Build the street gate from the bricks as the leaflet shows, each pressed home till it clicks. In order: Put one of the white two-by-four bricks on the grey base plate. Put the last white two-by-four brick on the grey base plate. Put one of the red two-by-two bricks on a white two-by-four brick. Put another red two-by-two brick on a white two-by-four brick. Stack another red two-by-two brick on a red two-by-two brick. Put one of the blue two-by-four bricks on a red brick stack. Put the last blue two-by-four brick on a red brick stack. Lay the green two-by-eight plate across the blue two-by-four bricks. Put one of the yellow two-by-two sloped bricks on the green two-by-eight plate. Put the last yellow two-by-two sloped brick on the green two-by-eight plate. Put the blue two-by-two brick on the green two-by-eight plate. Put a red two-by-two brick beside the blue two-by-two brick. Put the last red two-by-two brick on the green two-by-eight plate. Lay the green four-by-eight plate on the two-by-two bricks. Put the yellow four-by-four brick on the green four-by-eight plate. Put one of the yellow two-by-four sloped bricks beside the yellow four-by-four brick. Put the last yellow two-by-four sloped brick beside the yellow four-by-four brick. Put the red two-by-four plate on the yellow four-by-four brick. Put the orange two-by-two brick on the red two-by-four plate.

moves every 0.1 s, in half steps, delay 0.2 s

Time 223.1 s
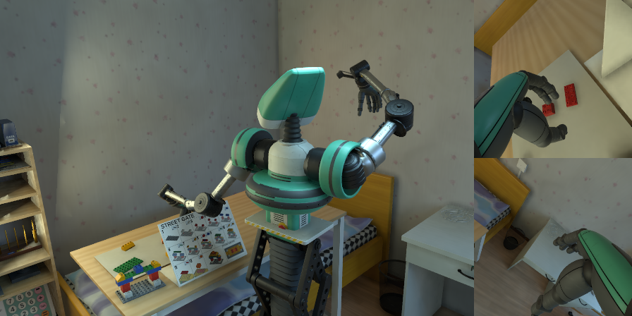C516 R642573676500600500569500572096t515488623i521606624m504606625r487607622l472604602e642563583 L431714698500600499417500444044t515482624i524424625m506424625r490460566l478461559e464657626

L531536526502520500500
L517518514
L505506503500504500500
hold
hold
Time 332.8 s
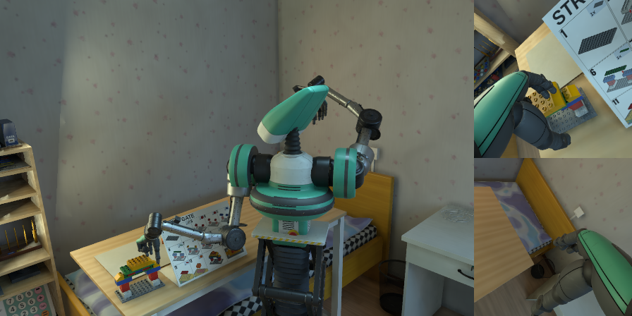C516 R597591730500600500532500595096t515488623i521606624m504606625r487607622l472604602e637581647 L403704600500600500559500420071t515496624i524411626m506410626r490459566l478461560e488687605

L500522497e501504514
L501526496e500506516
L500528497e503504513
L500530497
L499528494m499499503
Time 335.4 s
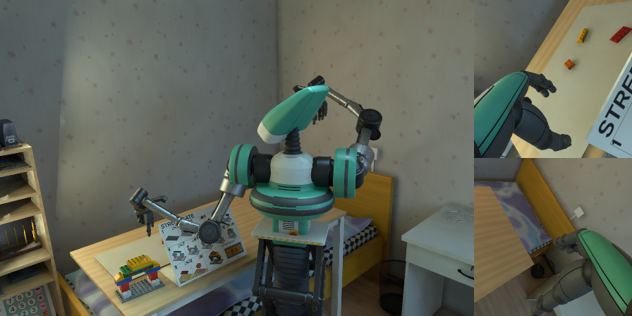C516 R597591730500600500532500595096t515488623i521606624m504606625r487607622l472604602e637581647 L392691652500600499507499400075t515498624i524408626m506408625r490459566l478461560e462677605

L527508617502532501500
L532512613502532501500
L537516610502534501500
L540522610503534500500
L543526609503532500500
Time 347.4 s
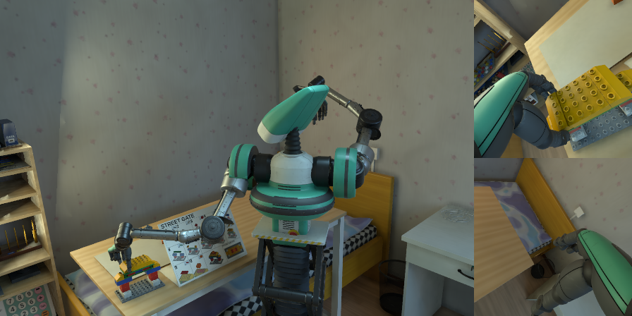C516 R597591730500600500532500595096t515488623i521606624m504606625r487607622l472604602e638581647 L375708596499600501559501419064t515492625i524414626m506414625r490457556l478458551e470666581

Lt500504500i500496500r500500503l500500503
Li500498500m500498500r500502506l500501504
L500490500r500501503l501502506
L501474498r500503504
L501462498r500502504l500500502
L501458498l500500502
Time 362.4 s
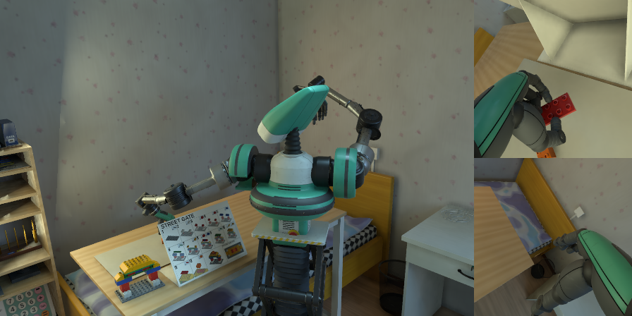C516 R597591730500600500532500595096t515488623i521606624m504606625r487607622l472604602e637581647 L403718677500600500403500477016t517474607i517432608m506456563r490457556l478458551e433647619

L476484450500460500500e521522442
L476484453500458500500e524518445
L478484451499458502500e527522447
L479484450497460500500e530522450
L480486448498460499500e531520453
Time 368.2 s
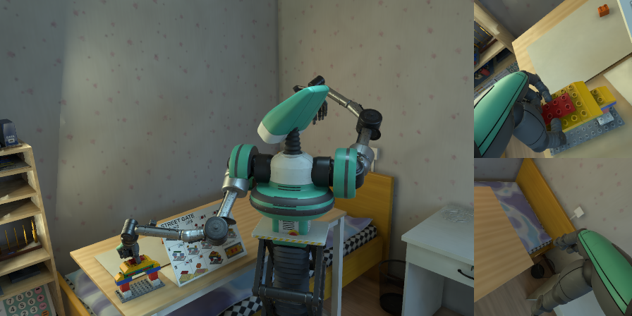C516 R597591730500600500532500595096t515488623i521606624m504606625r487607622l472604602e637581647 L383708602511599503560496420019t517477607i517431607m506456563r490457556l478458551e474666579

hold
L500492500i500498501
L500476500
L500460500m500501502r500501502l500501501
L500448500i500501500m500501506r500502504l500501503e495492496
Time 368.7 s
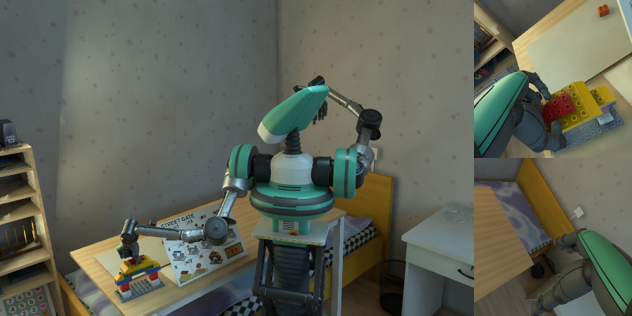C516 R597591730500600500532500595096t515488623i521606624m504606625r487607622l472604602e637581647 L384706602511599503560496420024t516479607i517426608m506456563r490457556l478458551e474666579

L500456500r500501503l501502506e493498502
L500474500m500500506r500501506l500501504e496500505
Lm500500506r500501505
Lr500500504l500500502
Lr500500502
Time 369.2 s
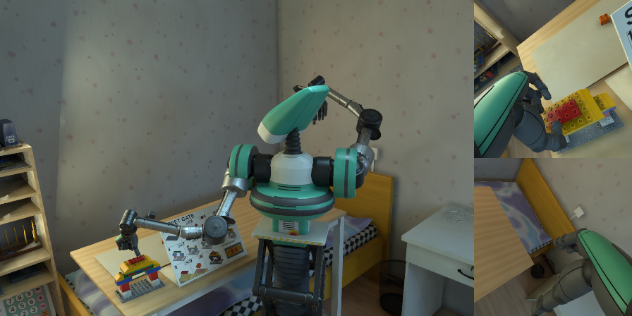C516 R597591730500600500532500595096t515488623i521606624m504606625r487607622l472604602e637581647 L384698602511599503560496420023t516480607i517427608m506457571r490459563l478460556e473664578

Lr500500502
Lt501501504i500497506m500500505
Lt502510513i501487515m499498521l501501501
Lt502521517i501475516m499478542
Lt497529511i504473508m500445544
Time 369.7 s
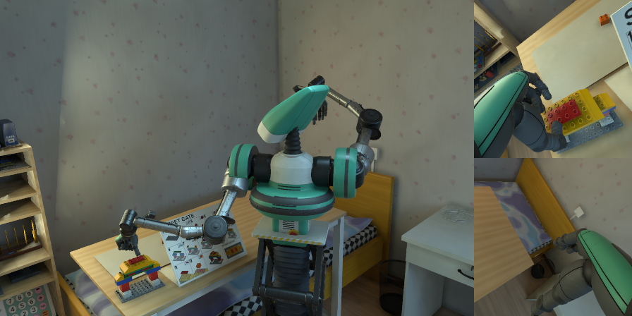C516 R597591730500600500532500595096t515488623i521606624m504606625r487607622l472604602e638581647 L384698602511599503560496420028t517482612i517422616m506457581r490460565l478460558e473664578

Lt498521504i506485502m501447528l500500501
Li503494499m501464508
Lt500504499i503498500m501482500l500500501
hold
L501500498t499494501i502506501m500504500
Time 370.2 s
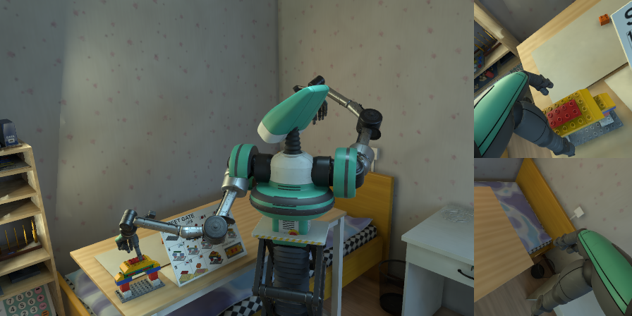C516 R597591730500600500532500595096t515488623i521606624m504606625r487607622l472604602e638581647 L384698602511599503560496420096t516510623i522395624m506399626r490460566l479461559e473664578

L510500488499500502500t499490501m500509500
L520502475499500504500i500506501m500510500
L529502464498502512500i500505500e542520496
L532504464496502517500t500497501i500502500m500501500e552532506
L528504469497502516500t500492501i500504500m500503500r500500499l500500499e544530510
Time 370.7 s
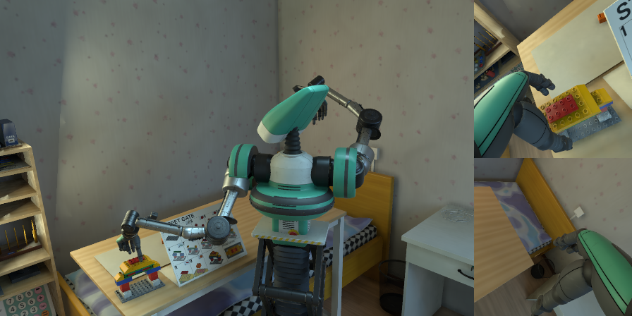C516 R597591730500600500532500595096t515488623i521606624m504606625r487607622l472604602e637581647 L388699597506600501559498420082t515501624i524404626m506405625r490460566l479461559e477666577

L522502476t501500500i500501500m500500499r500500501l501500500e528520510
Lt500502500m500500499
L504502495t500504499m500499500r500500501l500500501
L498508499
L500518500e500514516
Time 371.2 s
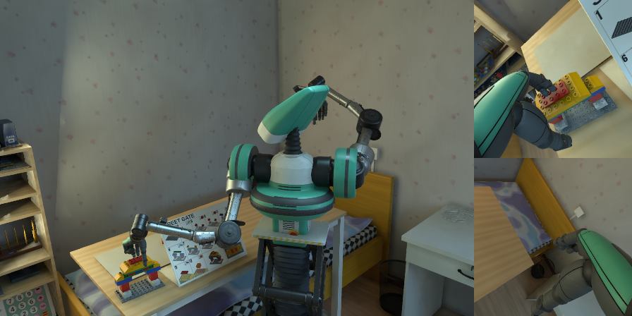C516 R597591730500600500532500595096t515488623i521606624m504606625r487607622l472604602e637581647 L391699593500600500559500419080t515500625i524405626m506406625r490460566l479461559e484671579

L500524500499500502500e499524527
L500528500e499526533
L500534497e499522527
L500540497i500502500e498518524
L500544497e499516520
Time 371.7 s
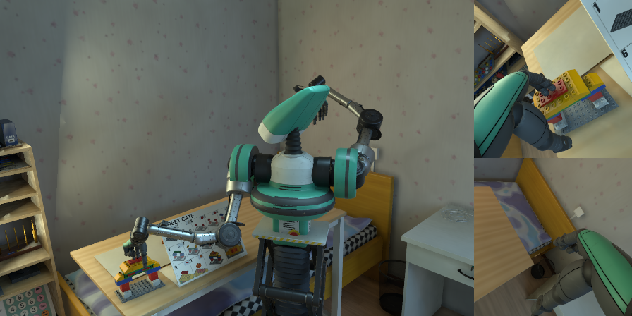C516 R598591730500600500532500595096t515488623i521606624m504606625r487607622l472604602e637581647 L391702593497600502559503419082t515501624i524403625m506405625r490460566l478461560e483675585

L500544497e499512520
L498544496i499506501e496510517
L498542496i499508502m500503501e496508515
Li499509502e498506509
Li498510503m500504501
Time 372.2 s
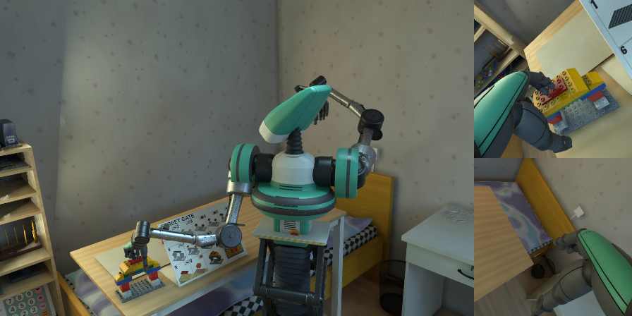C516 R598591730500600500532500595096t515488623i521606624m504606625r487607622l472604602e638581647 L391704592495600505558507419084t515501624i525400624m507403625r490460566l478461560e482677589

Li498511502m500505500
Li498512502
Li498513502
L499524502t500493500i499511501m499506500
L499496504t500487500i499514501m499511500
L500470510488494490500t500487500i500516501m500513500
L502446514491488492500t500488500i500515501m500508501
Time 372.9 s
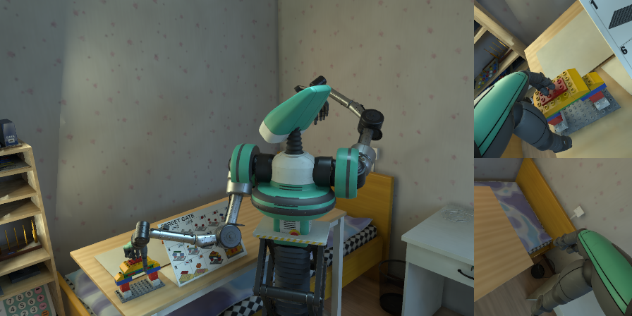C516 R598591730500600500532500595096t515488623i521606624m504606625r487607622l472604602e638581647 L391703593496600505559506419078t515497624i524403624m506406625r490460566l478461560e482678589

L510426532494482498500t500496500i500510500m500495500
L517416555496478499500t500497500i500505500e498506512
L521416576498476499500t500502500i500500499m500501500e494512521
L516418585498474499500t500497500i500500499m500508500r500500499l500500499
L514422588498474499500t500499500i500502500m500502500l501500500
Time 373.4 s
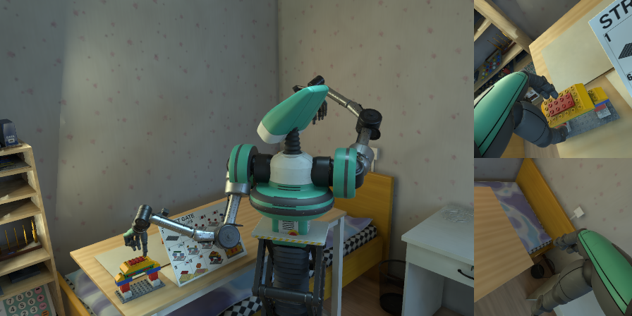C516 R597591729500600500532500595096t515488623i521606624m504606625r487607622l472604602e637581646 L393688601499600500569500427054t515485624i524422625m506410625r490460566l478461560e481678590

L515424589500474500500t500498500m500503500
L518428592500472500500t500499500m500505500
L520432593500472500500m500505500
L520438599500474500500m500505500
L521448602500474500500t500499500i500501500m500501500
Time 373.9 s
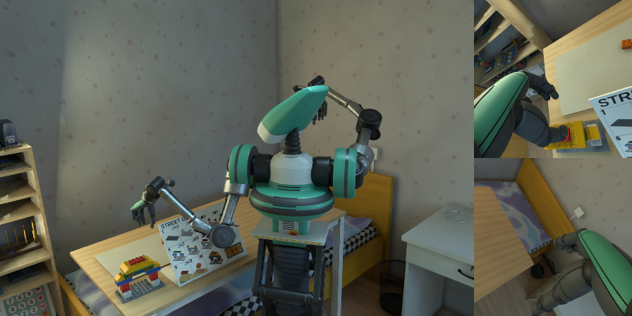C516 R597591730500600500532500595096t515488623i521606624m504606625r487607622l472604602e637581647 L397668626500600499585500447047t515483624i524424625m506420625r490460566l479461560e474678595

L521458607500474500500t500493499i500504499m500503499r500500499l500500499e446476516
L522470610502474501500t499500500i500501500m500501500r500500501l499500500e442458492
L523484611502474501500t500501500i500499500m500502500r500500501e438444478
L523502611503474500500l500500501e435440488
L523520611503474500500e441456516
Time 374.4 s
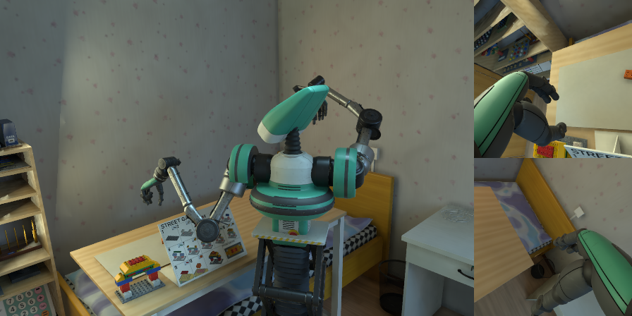C516 R597591730500600500532500595096t515488623i521606624m504606625r487607622l472604602e637581647 L402659653499600499594500466042t515481624i524425625m506422625r490460566l478461559e459671596

L523538608501474498500e454478545
L521552604501474498500e465494559
L519560598502474501500e473500563
L518570592502474501500e479504561
L519576588502474501500e485506563
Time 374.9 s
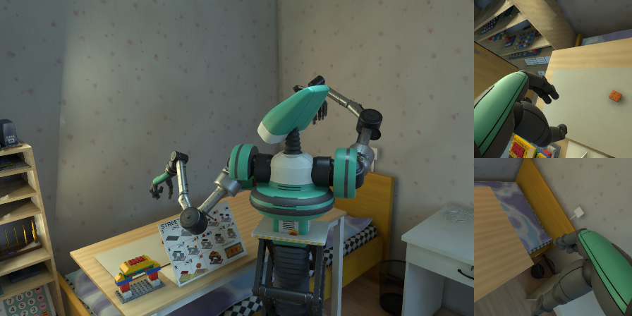C516 R597591730500600500532500595096t515488623i521606624m504606625r487607622l472604602e637581647 L406667678500600499599499486044t515482624i524424625m506423625r490460566l479461560e447664605

L519580582503474500500e491506562
L518588576501474498500e495510563
L516592572501474498500e501512565
L516592572500474500500e506512569
L516588569502476501500e510512570
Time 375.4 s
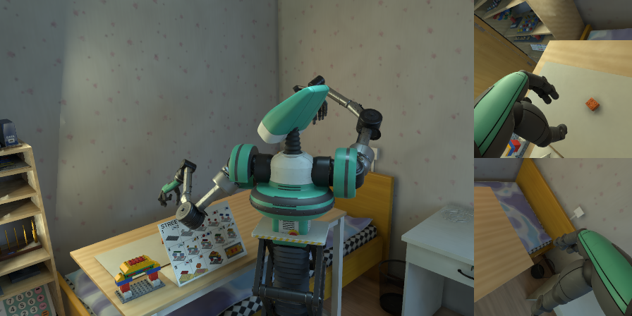C516 R597591730500600500532500595096t515488623i521606624m504606625r487607622l472604602e637582647 L409688698500600499600500508044t515482624i524424625m506423625r490460566l479461560e444666621

L514582565502478501500e514512568
L513570554502482501500
L512552543500486500500
L507534526501490498500
L503514513
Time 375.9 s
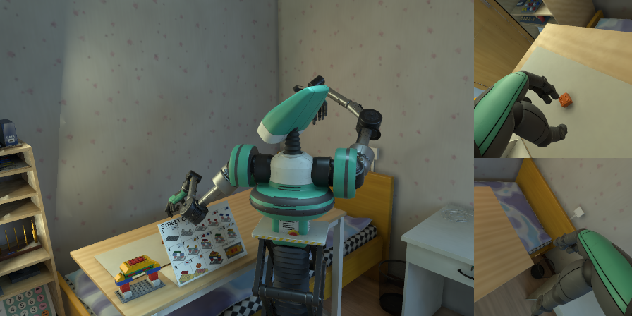C516 R597591730500600500532500595096t515488623i521606624m504606625r487607622l472604602e637581647 L412709714500600499596501528044t515482624i524424625m506423625r490460566l479461560e447669638

hold
hold
hold
hold
B495503500
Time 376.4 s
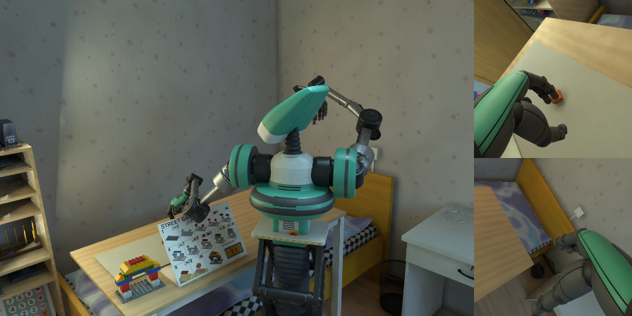C516 R597591730500600500532500595096t515488623i521606624m504606625r487607622l472604602e637581647 L412711716500600500595500531044t515482624i524424625m506423625r490460566l479461560e448669640

B486509500
B475516500
B468521500
B465523501
B466523501
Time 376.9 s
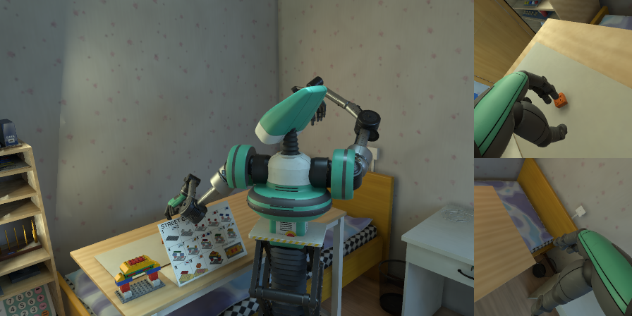C516 R588591723500600500532500595096t515488623i521606624m504606625r487607622l472604602e630581641 L403711709500600500595500531044t515482624i524424625m506423625r490460566l479461560e440669634

B471520500
B479514500
B489507500
hold
hold
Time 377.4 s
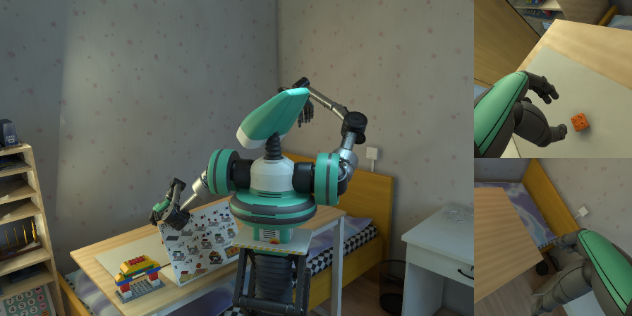C516 R575590714501600501531499595096t515488623i521606624m504606625r487607622l472604602e617581631 L391712700501600500595499531044t515482624i524424625m506423625r490460566l479461560e428669624

hold
hold
hold
hold
hold
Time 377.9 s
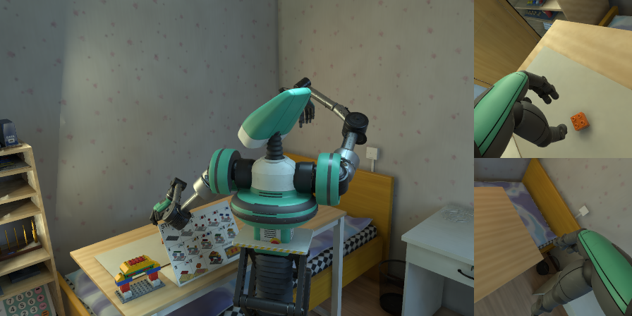C516 R577591715500600500531500595096t515488623i521606624m504606625r487607622l472604602e618581631 L392712701500600500595500531044t515482624i524424625m506423625r490460566l479461560e428669624

hold
hold
hold
Le491492498
Le473472496
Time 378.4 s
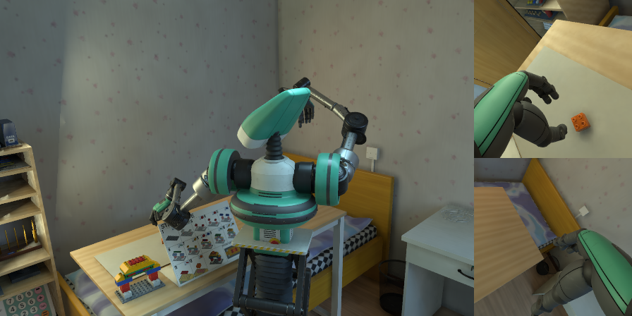C516 R577591715500600500531500595096t515488623i521606624m504606625r487607622l472604602e618581631 L392711701500600500595500531044t515482624i524424625m506423625r490460566l479461560e428669624

Le457450496
L498500499e450438498
Le452434502
Le457432506
Le465434508
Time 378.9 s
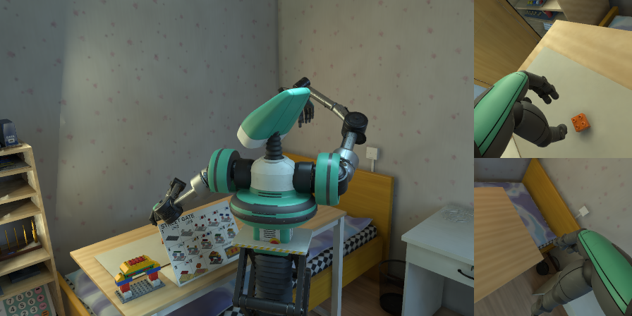C516 R577591715500600500531500595096t515488623i521606624m504606625r487607622l472604602e618582631 L392712701500600500595500531044t515482624i524424625m506423625r490460566l479461560e419658623

hold
hold
L500500497
hold
hold
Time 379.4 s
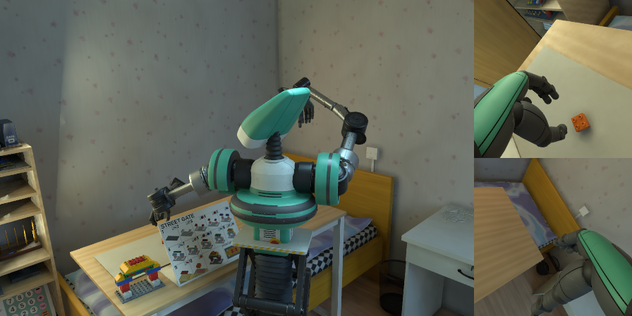C516 R577591715500600500531500595096t515488623i521606624m504606625r487607622l472604602e618581631 L392711701501600501595499531044t515482624i524424625m506423625r490460566l479461560e414650624

L503522503499502502500
L505548504e506506512
L509574505e510514516
L509582505500502500500
L509582505
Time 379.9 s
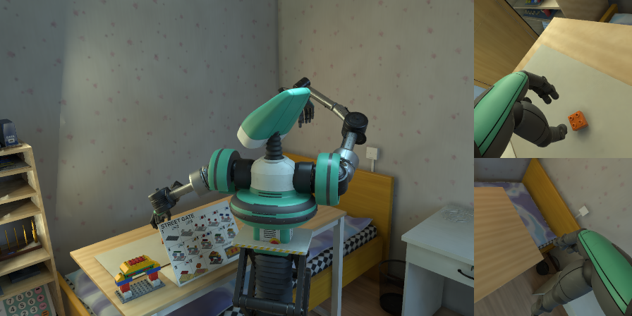C516 R577591715500600500531500595096t515488623i521606624m504606625r487607622l472604602e618581631 L393720701500600500595500530044t515482624i524424625m506423625r490460566l479461560e415651626

L505570504500502500500
L503554503
L503538500500502500500
L503520500
hold
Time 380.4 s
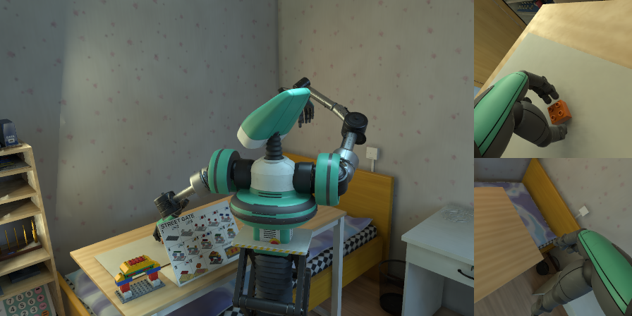C516 R577591715500600500531500595096t515488623i521606624m504606625r487607622l472604602e617582631 L394737702500600499596500529044t515482624i524424625m506423625r490460566l479461560e420658630

L500500500
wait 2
Lt500495500i500505500m500505500
Lt500489500i500511500m500511500
Lt500489500m500511500
Lt500493499i499502499m500503499r500500499l500500499
Lt501484495i499506498m500505497r500500497l501500497
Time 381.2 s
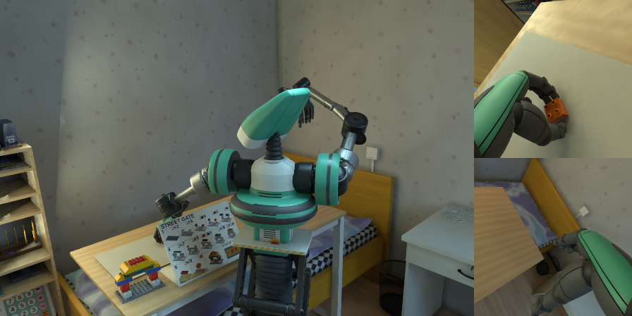C516 R577591715500600500531500595096t515488623i521606624m504606625r487607622l472604602e617582631 L394737702500600499596500529029t515475624i524432625m506431625r490460566l479461560e420658630

Lt503473490i498511496m500511495
Lt503473490i499514496m500513495r500500497l501499497
Lt502473491i498516496m499515495r500500497l501500497
hold
Lr500500497l500500498
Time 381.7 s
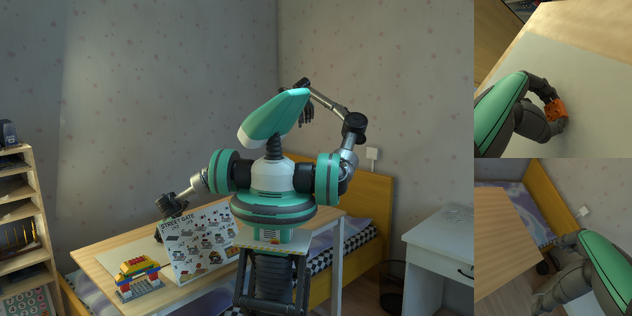C516 R577591715500600500531500595096t515488623i521606624m504606625r487607622l472604602e617582631 L394737702500600499596500529026t516472623i524431625m507431625r490460563l479460556e420658630

Lt503472490r500500497l500500498
L500498500
L500488500i499514496m500513495r499499497l500499498
L498478499
L498468499
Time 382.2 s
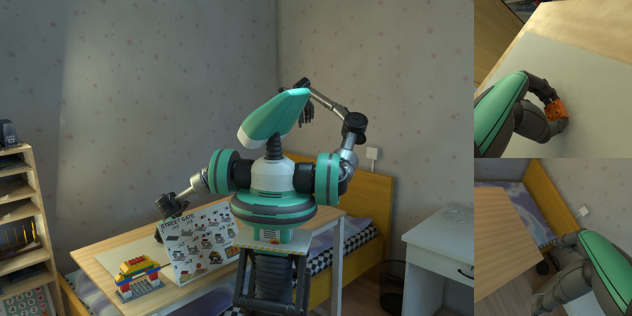C516 R577591715500600500531500595096t515488623i521606624m504606625r487607622l472604602e617582631 L394736702500600499596500529026t515473624i523432625m506432625r490460558l479460553e420658630

L498462496
L497446487500508500500t502472490r500499499l500499499
L495430475500516500500
L493414458500526500500
L491402444500530500500
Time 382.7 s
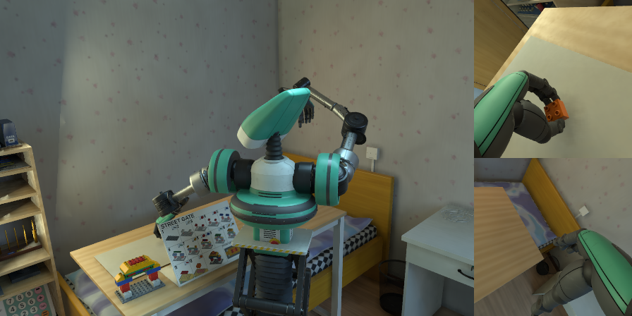C516 R577591715500600500531500595096t515488623i521606624m504606625r487607622l472604602e617582631 L394727701500600499597500525026t515473624i524432625m506432625r490459557l478459551e415652624

L490396436500532500500r500498499
L487394433500532500500e514518385
L489394432500532500500e536544392
L488398429500532500500e545546400
L487408420500532500500e551540405
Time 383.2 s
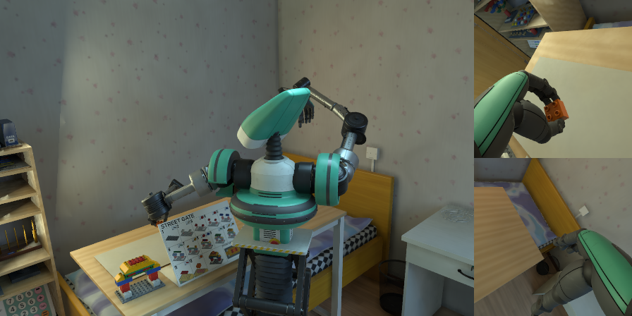C516 R577591714500600500531500595096t515488623i521606624m504606625r487607622l472604602e618581631 L393702687500600500600500499026t515473624i524432625m506432625r490457556l478459551e416652598

L488420410499532502500e559538409
L487434399498532499500e570536410
L487446392498532499500e581536416
L485462388498532499500e594540422
L486480383498532499500e602534428
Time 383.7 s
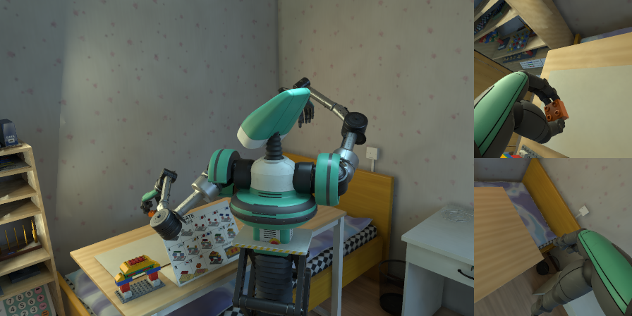C516 R577591715500600500531500595096t515488623i521606624m504606625r487607622l472604602e617581631 L390679663500600500595500469026t515473624i524432625m506432625r490457556l478459551e432660576

L485500382498532499500e605520428
L486518383500534500500e611526449
L485534385500534500500e612542480
L485544388501534498500e602552508
L486554393498534499500t503473491e584548524
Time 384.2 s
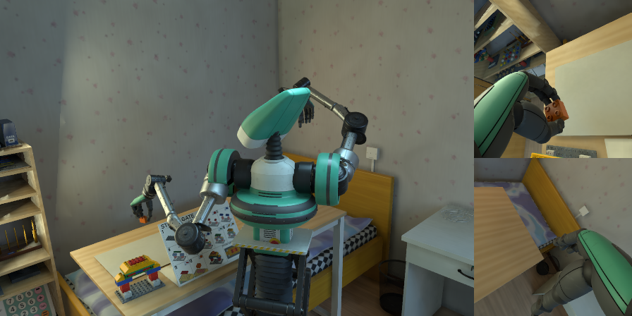C516 R577591714500600500531500595096t515488623i521606624m504606625r487607622l472604602e618582631 L387679633499600500583501444026t514473624i524432625m506432625r490457556l478459551e459669563

L487562399498534499500e562544535
L487562407498532499500e543540542
L488560416500528500500e525536546
L492550437500522500500t503474491i498513496m500512496e513528541
L494540459497514500500e504522534
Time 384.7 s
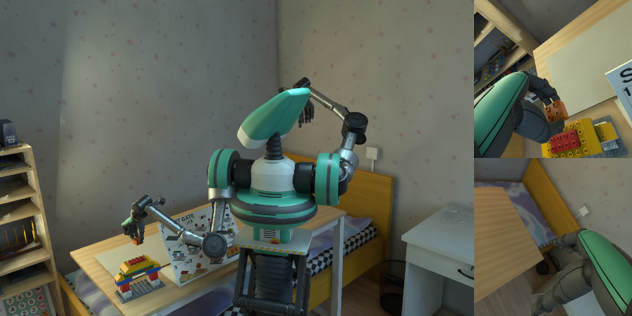C516 R577591715500600500531500595096t515488623i521606624m504606625r487607622l472604602e618581631 L385693608500600501565501424026t514473624i524432625m506432625r490457556l478459551e474679573

L497522482e501512518
L499510494t504475491
L500500500500500500500
hold
hold
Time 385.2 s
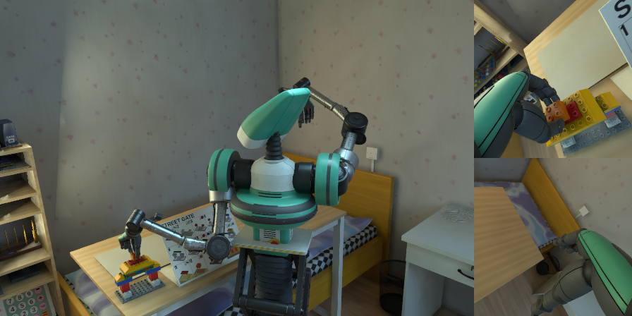C516 R577591715500600500531500595096t515488623i521606624m504606625r487607622l472604602e618582631 L384699603500600500561500421026t515473624i523432625m507432625r490457556l478459551e474682577

L505500497500502503500e509504508
L509502495501504506500e516510515
L508504496501502506500e515512520
L503506500e504510521
L497506500e496508520
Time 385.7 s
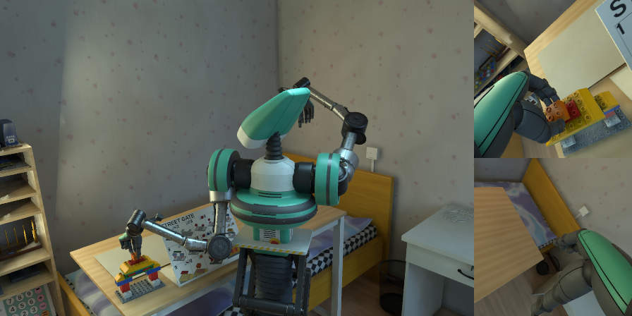C516 R577591714500600500531500595096t515488623i521606624m504606625r487607622l472604602e618582631 L385699602497600500559502420026t515473624i523432625m507432625r490457556l478459551e476684580

L496506502e494508521
L497508500e496510520
L500510500e499510520
Le501506514
hold
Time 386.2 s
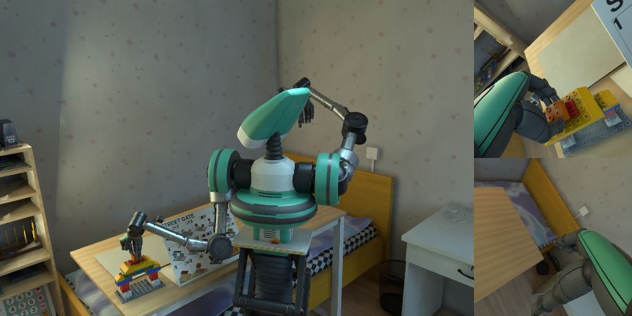C516 R577591715500600500531500595096t515488623i521606624m504606625r487607622l472604602e618582631 L385701602497600501560503420026t515473624i523432625m507432625r490457556l478459551e475686585

hold
Lt503474490
hold
L500508500
L501512498t503473490i499514496m499513495e501504511
L501518498e502508520
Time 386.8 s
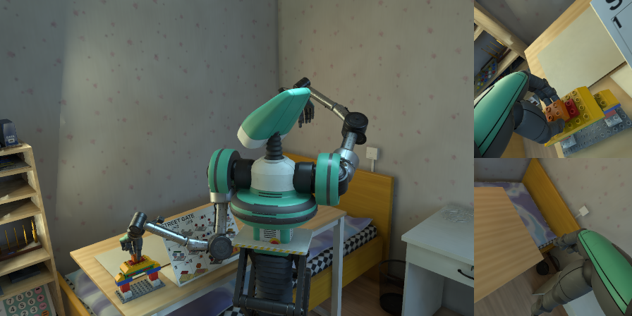C516 R577591715500600500531500595096t515488623i521606624m504606625r487607622l472604602e618581631 L385701602496600501560503420026t515473624i523432625m507432625r490457556l478459551e475686585

L501526498e504510524
L501526498e506508518
Lt503472490e505504509
hold
hold
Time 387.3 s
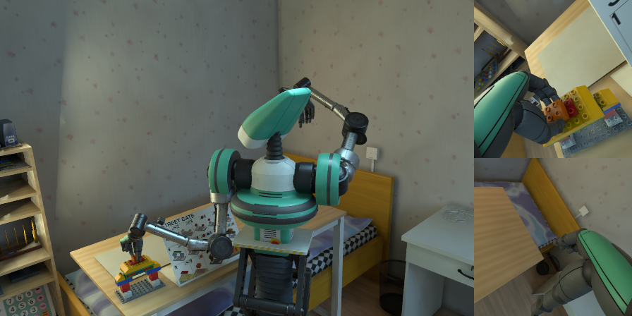C516 R577591715500600500531500595096t515488623i521606624m504606625r487607622l472604602e618582631 L385702602495600501560503420026t515473623i523432625m506432624r490457556l478459551e475688589

L501524498e504504511
Le503506518
L501528498e502506523
L501530498e504506521
hold
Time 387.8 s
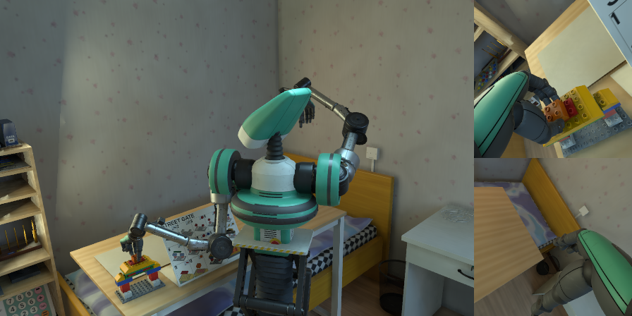C516 R577591715500600500531500595096t515488623i521606624m504606625r487607622l472604602e618581631 L385703602495600501560503420026t515472623i524432625m506432624r490457556l478459551e474688592

hold
hold
L498510499t502479493i499511497m500510497e497502516
L498500499t501493498i500504499m500503499e489504527
L500498500t500501500i500499500m499500500e491504524
L500500500t500501500m500499500
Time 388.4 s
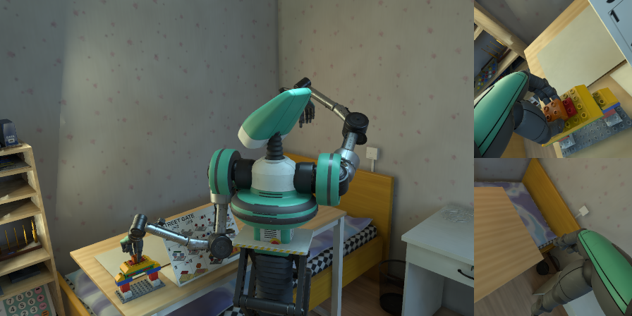C516 R577591714500600500531500595096t515488623i521606624m504606625r487607622l472604602e618581631 L385703602496600501560503420026t515473623i524432625m506432624r490457556l478459551e473689596

Lt500501500i500498500m500498500
Lt500501500i500498500m500498500
Lt500506500i500494500m500494500r500501501l500501501
Lt500507500r500501502l501502503
Lt500505501m500496501r500502506l501502505
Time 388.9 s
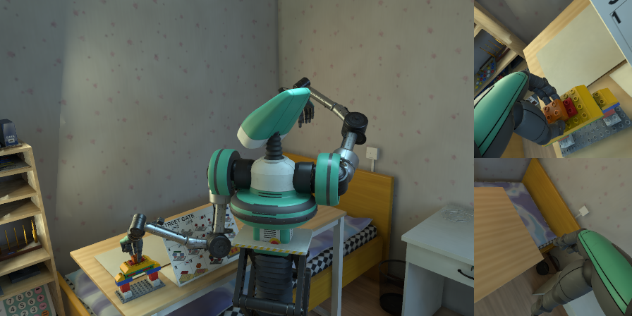C516 R577591714500600500531500595096t515488623i521606624m504606625r487607622l472604602e618581631 L385703602497600500560502420032t515476624i524429625m506429624r490457556l478459551e473690597

Lm500499501r500501504
L500496500t500503501i500497501m500498501r500502506
L500486500t500509500i500492500m500492500r500501505l500500502e490502512
L500472500t500514500i500487500m500487500e483500512
L500460500t500517500i500484500m500483500l500500502e479498504
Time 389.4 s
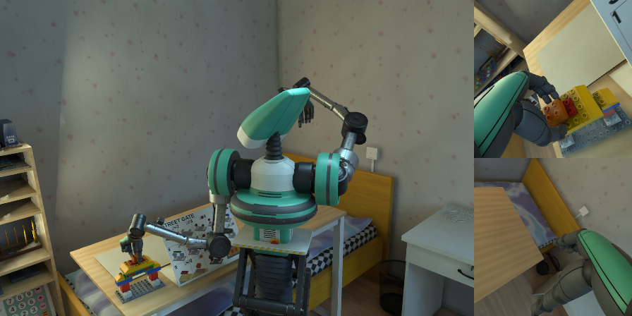C516 R577591714500600500531500595096t515488623i521606624m504606625r487607622l472604602e618581631 L385702602497600500560502420049t515485625i524421626m506421625r490460564l479461556e472690598

L501452498t500518500i500483500m500483500l500500502e477494494
L503444493t501517499i500486500m500483500
L509434486e477488471
L519432474i500495499e488482442
L526432465i500497499e496480435
